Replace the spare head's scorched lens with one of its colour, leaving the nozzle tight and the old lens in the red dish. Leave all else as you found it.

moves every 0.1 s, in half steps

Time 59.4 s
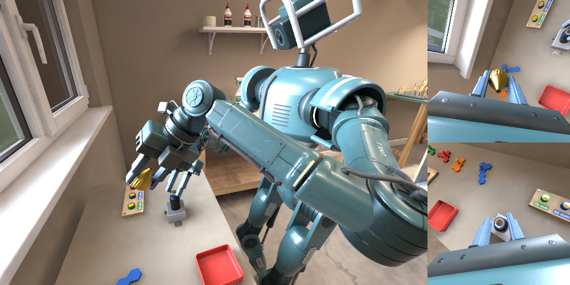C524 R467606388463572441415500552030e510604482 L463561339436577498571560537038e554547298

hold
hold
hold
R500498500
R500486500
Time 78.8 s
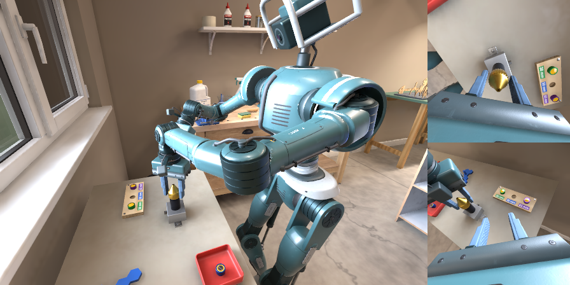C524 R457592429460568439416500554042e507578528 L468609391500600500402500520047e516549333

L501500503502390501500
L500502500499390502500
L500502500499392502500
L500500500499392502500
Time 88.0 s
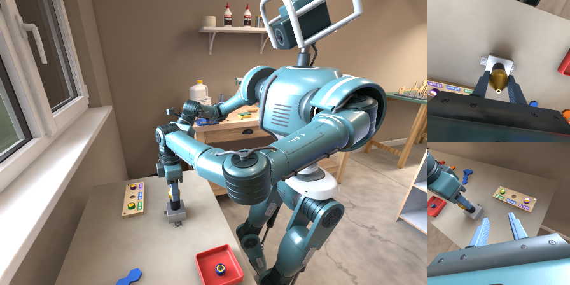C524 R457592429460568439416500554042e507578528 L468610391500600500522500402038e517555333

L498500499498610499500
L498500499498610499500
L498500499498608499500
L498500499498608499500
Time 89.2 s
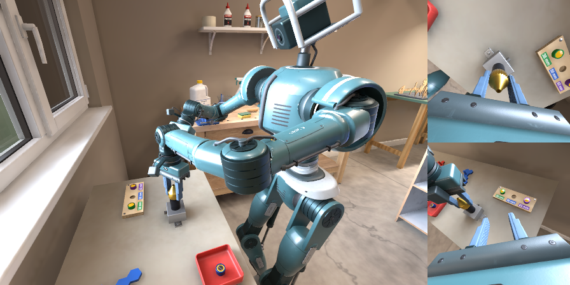C524 R457592429460568439416500554042e507578528 L468610391499600501418499557038e516548332

L502502501499610497500
L503502499497610497500
L503502499496610499500
L503502499496602499500
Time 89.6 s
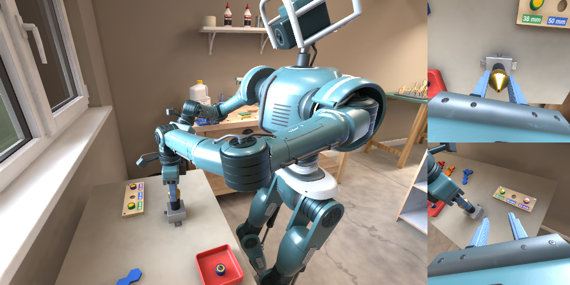C524 R457592429460568439416500554042e507578528 L467610391499600501497499600038e516547332

L503500499496562499500
L503500499496522499500
hold
hold
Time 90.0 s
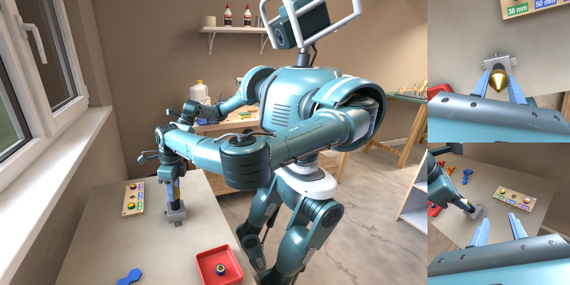C524 R457592429460568439416500554042e507578528 L468610391500600501516499599038e516546333

L503500499498472499510
L503500499498442499509
L501500498498416499500
L498500499499398502500
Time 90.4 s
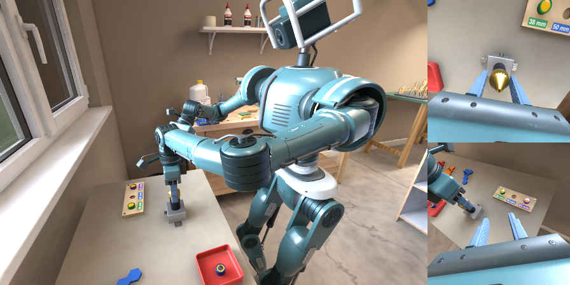C524 R457592429460568439416500554042e507578528 L468610391500600500467500594047e516547333

L500500500499392502500
L500500500500392500500
L500500500500390500500
L499500502499390502500
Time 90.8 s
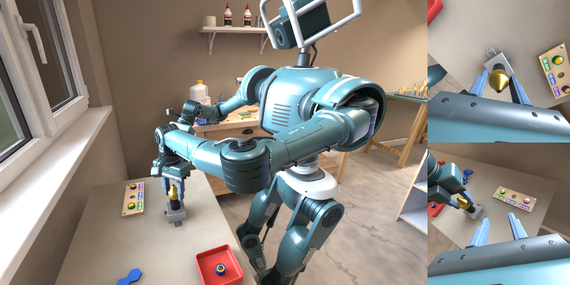C524 R457592429460568439416500554042e507578528 L468610391500600500408500539047e516548333

L499500502499392502500
L500500500501390503500
L500500500501390503500
L500500500500392500500
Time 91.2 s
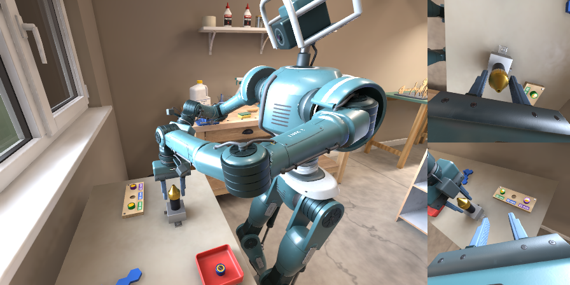C524 R457592429460568439416500554042e507578528 L468610391500600500409500458047e516550333

L500500500500392500500
L500500500499390502500
L500500500499390502500
L500500500501392503500
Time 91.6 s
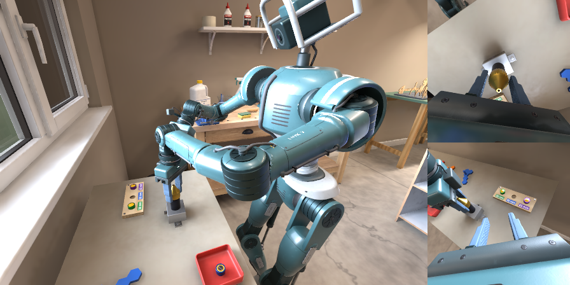C524 R457592429460568439416500554042e507578528 L468610391500600500460500408047e517552333

L500500500502392501500
L500500500500390500500
L499500502499390502500
L499500502499390502500
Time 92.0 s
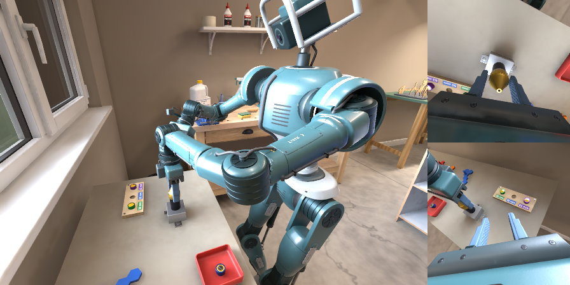C524 R457592429460568439416500554042e507578528 L468610391500600500550500414047e517555334

L502500501500392500500
L500500500500392500500
L500500500499390502500
L500502500499390502500
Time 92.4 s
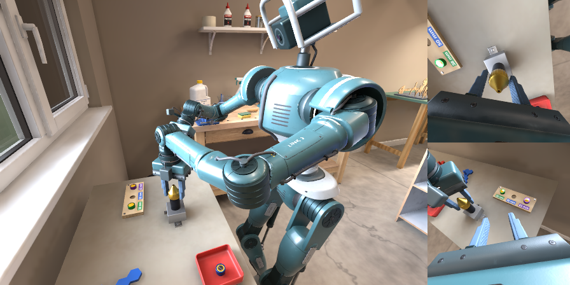C524 R457592429460568439416500554042e507578528 L468610391500600500598500479047e518558334

L500500500501390503500
L500500500502400501500
L500500500500438500500
L500500500500478500500
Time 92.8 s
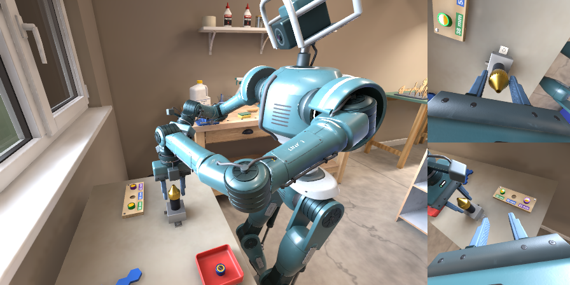C524 R457592429460568439416500554042e507578528 L468610391500600500593500537047e518561335

L500500500500496500500
L500500500
L500500500500506500460
L500500500500528500460
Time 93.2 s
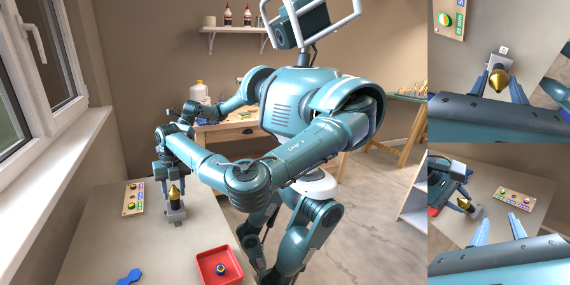C524 R457592429460568439416500554042e507578528 L468610391500600500594500534040e518561335

L500500500500554500460
L500500500500582500462
L500500500499600497500
L500500500499608497500
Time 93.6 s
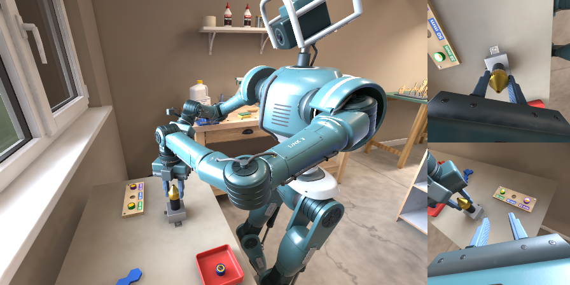C524 R457592429460568439416500554042e507578528 L468610391500600500595500470038e518558334

L500500500499610497500
L499500497499608497500
L498500499499608497500
L498500499499610497500
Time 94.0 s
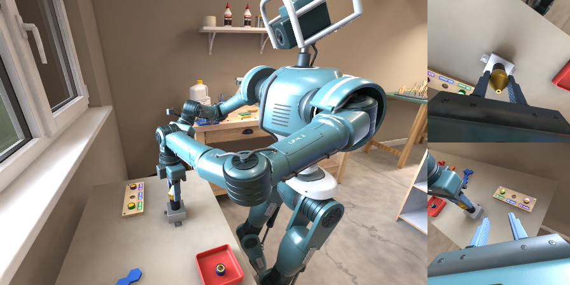C524 R457592429460568439416500554042e507578528 L468610391499600501542501409038e517555333

L498500499499610497500
L498500499498610499500
L498500499498610499500
L498500499498610499500
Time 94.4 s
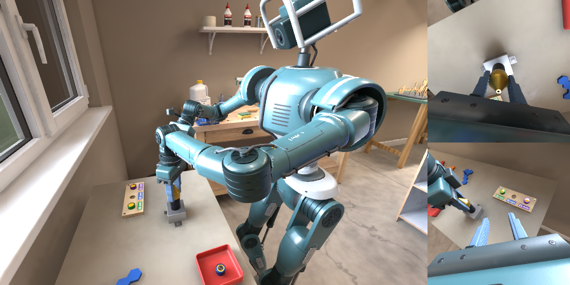C524 R457592429460568439416500554042e507578528 L468610391500600501470501405038e517553333

L498500499498608499500
L498500499498610499500
L498500499498610499500
L500500500498608499500
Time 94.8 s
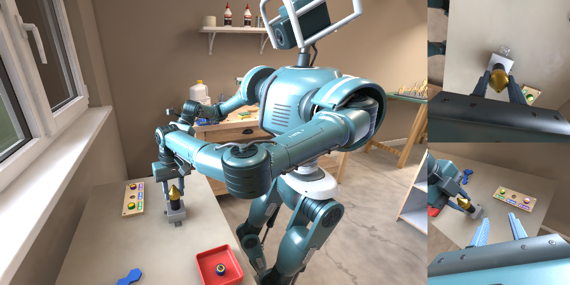C524 R457592429460568439416500554042e507578528 L468610391500600501405500468038e517550332

L500500500498608499500
L500500500498610499500
L500500500498610499500
L500500500498610499500
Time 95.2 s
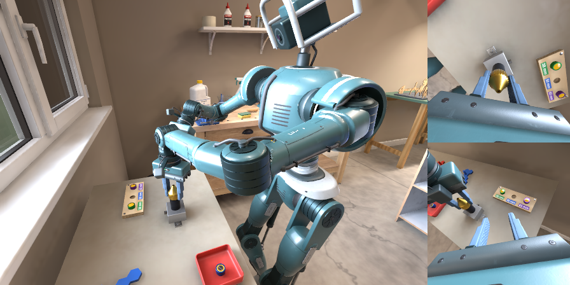C524 R457592429460568439416500554042e507578528 L468610391500600501413499548038e516549332

L500500500498610499500
L500500500498608499500
L502500501498608499500
L503500499498610499500
